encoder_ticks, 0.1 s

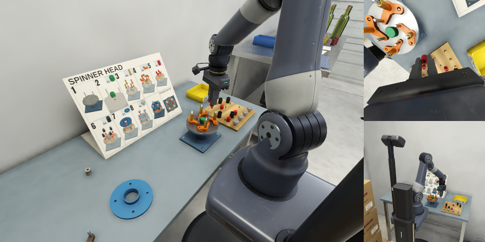R joints 29 23 107 0 49 -99, 367 -173 930, 1 0 -100, 93 -36 1, 16. Torso joints 492. Base. Camera 43 424 1314, 51 -62 -60, -76 -65 3
2383,2309,3271,2049,2607,927,16,492,0,0,2048

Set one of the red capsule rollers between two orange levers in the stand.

2332,2243,3318,2053,2631,1050,0,492,0,0,2048
